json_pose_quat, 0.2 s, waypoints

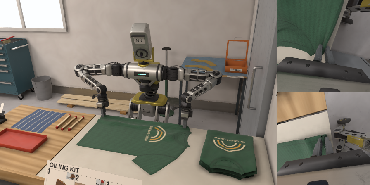R 261 -268 826, 4 -1 -100, -100 0 -4, 12. L 259 354 826, 4 0 -100, -100 -1 -4, 12. Base. Camera 1726 554 1729, -86 -31 -40, -32 95 -4
{"right": {"position": [0.261, -0.268, 0.826], "rotation": [0.011, -0.708, 0.706, -0.016], "gripper": 0.012}, "left": {"position": [0.259, 0.354, 0.826], "rotation": [0.013, -0.711, 0.703, -0.014], "gripper": 0.012}, "base": [0.000, 0.000, 0.000]}

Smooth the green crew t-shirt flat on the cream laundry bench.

{"right": {"rotation": [0.010, -0.708, 0.706, -0.016], "gripper": 0.020}, "left": {"gripper": 0.020}}
